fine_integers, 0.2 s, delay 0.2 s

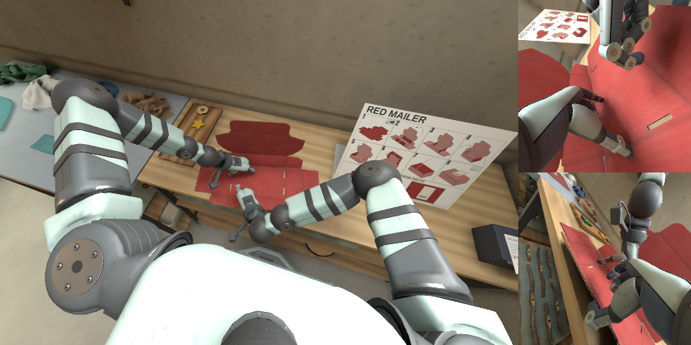R 319 149 807, 26 21 -94, 74 59 33, 32, tips 14 8 91, 13 68 91, 5 37 63, -8 34 55. L 431 192 791, 17 6 -98, -45 89 -2, 61, tips 12 12 103, 13 -87 104, 5 -37 63, -8 -34 55. Base. Head 18 62. Camera 109 21 1462, 45 14 -88, 30 -95 0
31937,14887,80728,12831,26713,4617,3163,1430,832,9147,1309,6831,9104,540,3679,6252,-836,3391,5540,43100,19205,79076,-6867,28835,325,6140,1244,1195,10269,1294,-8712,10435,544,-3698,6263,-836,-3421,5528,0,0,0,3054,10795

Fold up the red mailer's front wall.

36743,12321,82790,13227,27530,2574,2681,1176,1256,8945,1321,6808,9086,541,3681,6262,-835,3400,5541,42781,19563,77503,-6829,29000,562,4640,1746,-1256,10754,1736,-7468,10740,545,-3705,6263,-838,-3421,5520,11,3,-1,3060,10789
